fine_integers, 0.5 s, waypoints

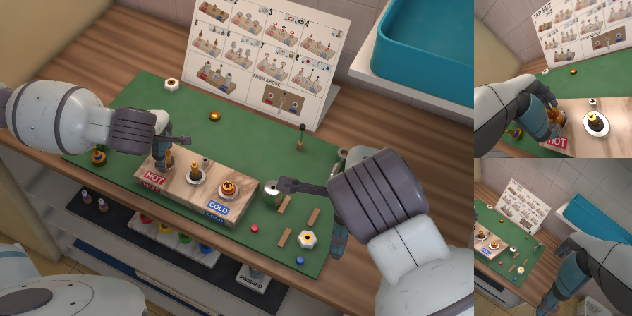R 627 -79 364, 0 0 -100, 90 44 0, 119, tips 21 -14 152, 30 130 154, 6 130 155. L 568 402 83, 1 -1 -100, -61 -79 0, 43, tips 21 -26 153, 34 -89 155, 9 -89 154. Base. Camera 236 -276 1043, 38 46 -80, 76 -65 -1
62730,-7928,36412,-16606,-26656,-20,11900,2129,-1357,15191,2994,12957,15361,575,13025,15452,56835,40221,8294,29678,-10112,152,4256,2104,-2618,15330,3376,-8914,15459,906,-8915,15438,0,0,0

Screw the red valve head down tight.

62724,-7937,36411,-16605,-26654,-27,11900,2124,-1353,15192,2996,12954,15362,572,13022,15453,56817,40213,8309,29702,-10149,74,3333,2104,-3318,15330,3376,-8313,15459,906,-8315,15438,-10,9,0
